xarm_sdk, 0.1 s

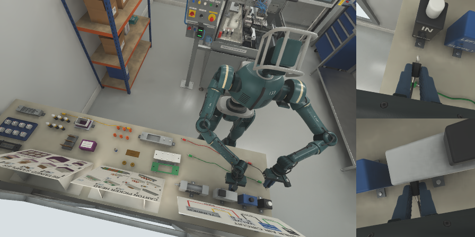R 600 -19 55, 41 13 -90, -2 -99 -15, 15. L 538 192 82, 43 -1 -90, 1 -100 2, 15. Base. Camera 814 -428 1099, -52 0 -85, -18 98 10
right.set_servo_cartesian([599.5, -19.1, 54.8, -170.9, -23.6, -4.6])
right.set_gripper_position(113)
left.set_servo_cartesian([538.1, 192.3, 82.0, 179.0, -25.5, 1.0])
left.set_gripper_position(113)
base.move(0.0, 0.0, 0.0)

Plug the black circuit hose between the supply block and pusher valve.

right.set_servo_cartesian([610.3, -20.1, 54.7, -170.5, -25.0, -5.0])
right.set_gripper_position(0)
left.set_servo_cartesian([540.3, 192.7, 80.2, 179.0, -25.3, 1.0])
left.set_gripper_position(0)
base.move(0.2, -0.1, 0.0)
